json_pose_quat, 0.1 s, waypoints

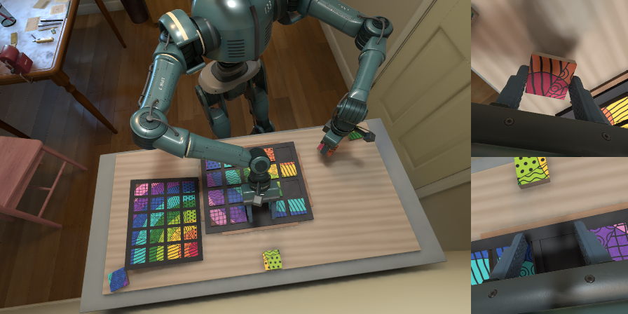R 591 -272 65, 55 -27 -79, -43 -90 1, 63. L 521 72 79, 1 2 -100, 25 -97 -1, 53. Base. Camera 668 -386 820, -37 19 -91, 54 84 -4
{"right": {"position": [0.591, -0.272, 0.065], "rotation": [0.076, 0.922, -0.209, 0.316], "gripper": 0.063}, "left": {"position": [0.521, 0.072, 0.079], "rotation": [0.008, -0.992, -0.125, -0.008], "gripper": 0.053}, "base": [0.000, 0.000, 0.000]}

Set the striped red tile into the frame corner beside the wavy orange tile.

{"right": {"position": [0.661, -0.294, 0.065], "rotation": [0.074, 0.923, -0.209, 0.314]}, "left": {"position": [0.462, -0.020, 0.079], "rotation": [0.007, -0.995, 0.103, -0.008], "gripper": 0.048}}
